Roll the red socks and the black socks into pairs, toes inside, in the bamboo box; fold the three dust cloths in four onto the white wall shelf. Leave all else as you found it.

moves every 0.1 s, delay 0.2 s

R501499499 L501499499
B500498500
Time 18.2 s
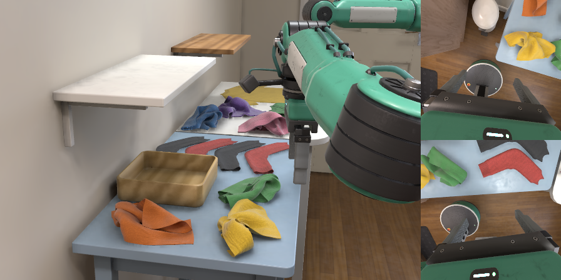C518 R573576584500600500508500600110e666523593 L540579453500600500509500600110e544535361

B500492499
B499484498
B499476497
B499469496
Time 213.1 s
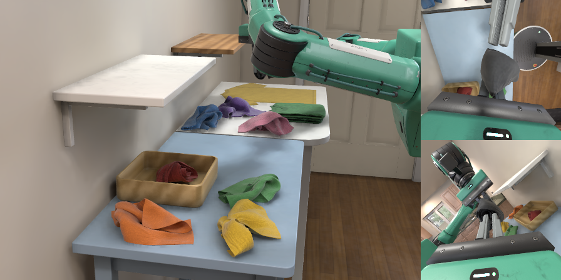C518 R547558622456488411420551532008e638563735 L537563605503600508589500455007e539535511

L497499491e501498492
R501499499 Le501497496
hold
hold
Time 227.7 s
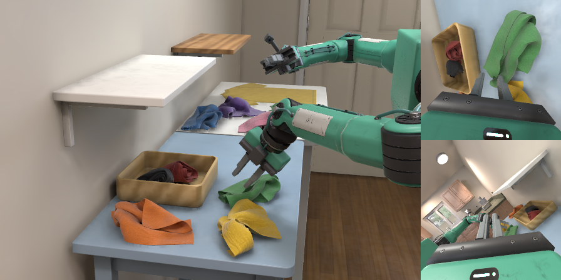C518 R547558622456488411420551532008e639563735 L522619535452581533567558453030e582562431

hold
hold
L499502499
L497505498
L496507497
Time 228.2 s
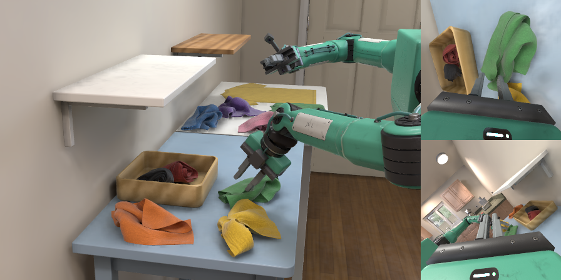C518 R547558622456488411420551532008e639563735 L522620535453581534566558452030e582562431

L497507498
L497506500
L497505501
L497505502
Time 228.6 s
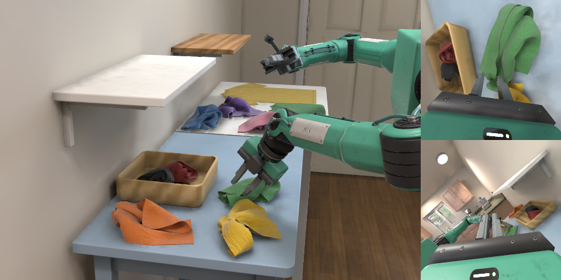C518 R547558622456488411420551532008e639563735 L520623534453582534566558452030e582563431

L497505502500500500497
L497505503
L497505504
hold
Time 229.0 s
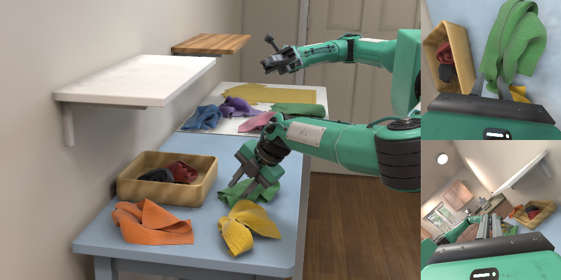C518 R547558622456488411420551532008e639563735 L518626535453582534566558452027e580564433

hold
hold
hold
hold
L500500500496500495500
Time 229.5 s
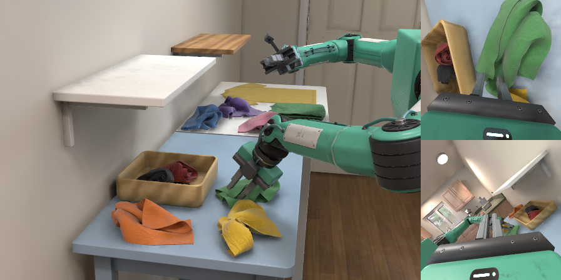C518 R547558622456488411420551532008e639563735 L518626536453582534566558452027e579565433

L499501501493500490503
L499502502491500488503
L500502501491500488500
L500502500491500488500
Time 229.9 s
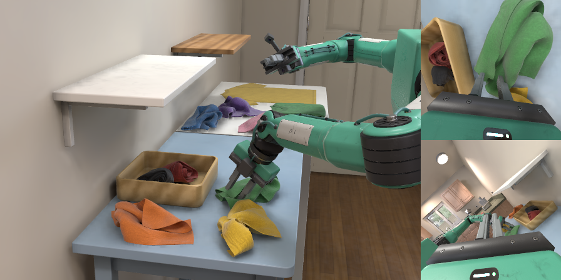C518 R547558622456488411420551532008e639563735 L518627536465590525573543447030e574563437

L500502500491500489500
L500502500491500488500
L500502500492500489500
L500501501495500493500
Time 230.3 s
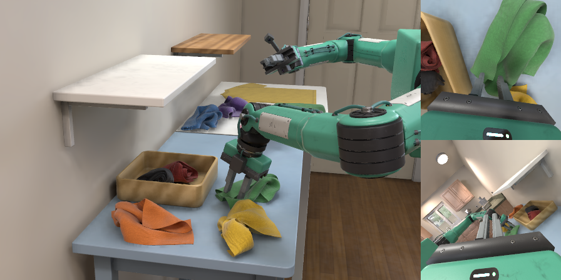C518 R547558622456488411420551532008e639563735 L517628536479597515578525443030e566562444

L501500500
hold
hold
hold
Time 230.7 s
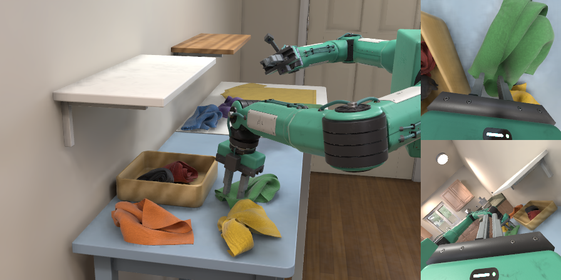C518 R547558622456488411420551532008e639563735 L517629537486598510580518442030e563562447

L502500499500500500495
L503500498500500500490
L504500498
L504500498500500501493
L504500498
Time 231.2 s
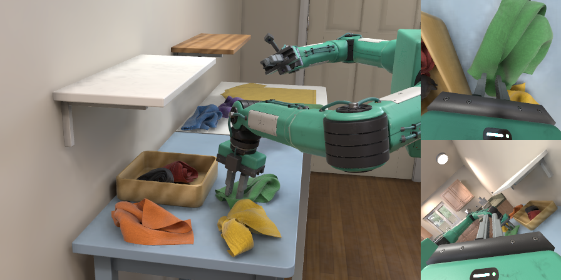C518 R547558622456488411420551532008e639563735 L518629536486598510580518442020e564562447

L503500498500500500500
hold
hold
hold
